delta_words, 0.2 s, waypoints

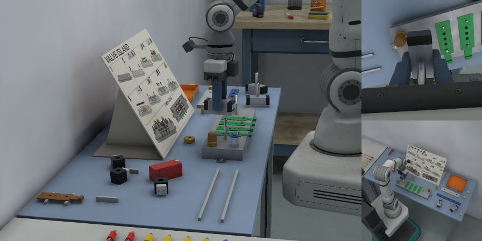R 90 438 1483, -1 100 -1, 38 1 93, 29. Camera 566, -1 31 95, 100 2 0

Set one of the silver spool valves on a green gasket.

R right 21 down 18 away 36 ccw 9 close 29
